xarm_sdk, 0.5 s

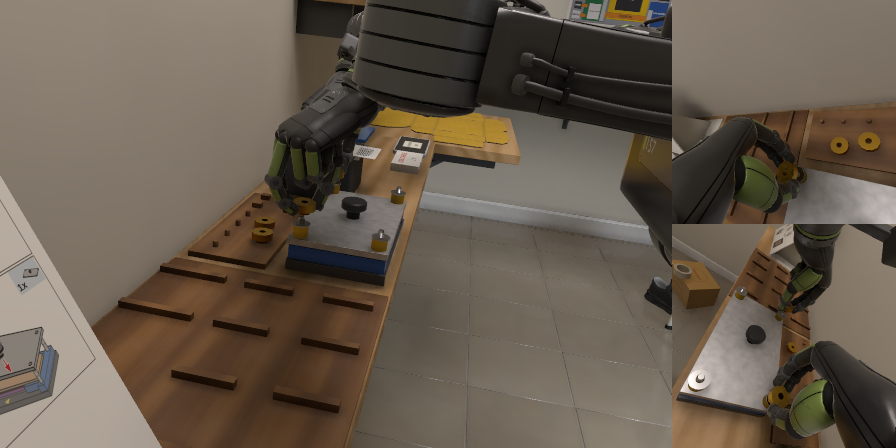R 483 -147 80, 2 5 -100, 27 96 5, 20, tips 16 27 124, 24 62 125, 6 63 125, -10 43 56, -22 42 51. L 485 36 88, 1 0 -100, -78 -63 0, 19, tips 15 -29 124, 24 -61 125, 6 -64 126, -10 -43 56, -22 -42 51. Base. Camera 330 717 327, 15 -92 -35, -98 -20 10
right.set_servo_cartesian([483.0, -146.5, 79.9, 177.0, 0.2, 164.2])
right.set_gripper_position(179)
right.move_thumb(15.6, 27.4, 123.8)
right.move_index(23.9, 62.3, 125.5)
right.move_middle(6.2, 62.8, 124.9)
right.move_ring(-10.1, 43.1, 55.9)
right.move_little(-21.8, 41.6, 50.7)
left.set_servo_cartesian([484.6, 35.6, 88.3, -179.8, -0.2, -51.2])
left.set_gripper_position(168)
left.move_thumb(15.2, -28.8, 124.4)
left.move_index(23.8, -61.4, 125.0)
left.move_middle(5.9, -64.1, 125.5)
left.move_ring(-10.0, -43.0, 55.9)
left.move_little(-22.0, -42.0, 50.7)
base.move(0.0, 0.0, 0.0)

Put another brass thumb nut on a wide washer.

right.set_servo_cartesian([483.5, -146.9, 79.6, 177.0, 0.2, 164.2])
right.set_gripper_position(45)
right.move_thumb(16.3, 37.7, 121.5)
right.move_index(22.7, 56.3, 123.7)
right.move_middle(6.0, 59.0, 123.5)
right.move_ring(-10.2, 42.8, 55.8)
right.move_little(-21.3, 41.4, 51.0)
left.set_servo_cartesian([486.3, 34.5, 83.9, -179.6, 2.0, -51.2])
left.set_gripper_position(38)
left.move_thumb(16.3, -39.3, 121.6)
left.move_index(23.0, -56.6, 123.5)
left.move_middle(5.7, -58.0, 123.4)
left.move_ring(-9.9, -42.6, 55.9)
left.move_little(-21.6, -42.0, 50.6)
base.move(0.1, 0.0, 0.0)
